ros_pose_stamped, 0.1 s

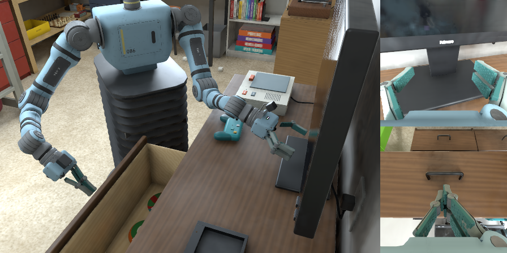R 442 -313 168, 54 54 -64, -71 71 0, 0. L 663 310 308, 82 52 -25, 54 -84 0, 120. Camera 1260 -308 939, -75 32 -58, 40 91 -1
right_pose: {position: {x: 0.4421, y: -0.3129, z: 0.1682}, orientation: {x: -0.346, y: 0.837, z: 0.162, w: 0.391}}
right_gripper: {position: 0.0000}
left_pose: {position: {x: 0.6631, y: 0.3102, z: 0.3085}, orientation: {x: -0.760, y: -0.221, z: -0.587, w: 0.170}}
left_gripper: {position: 0.1200}

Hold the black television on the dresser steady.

right_pose: {position: {x: 0.4492, y: -0.3061, z: 0.1685}, orientation: {x: -0.346, y: 0.837, z: 0.162, w: 0.391}}
right_gripper: {position: 0.0003}
left_pose: {position: {x: 0.6915, y: 0.3287, z: 0.2993}, orientation: {x: -0.762, y: -0.221, z: -0.585, w: 0.169}}
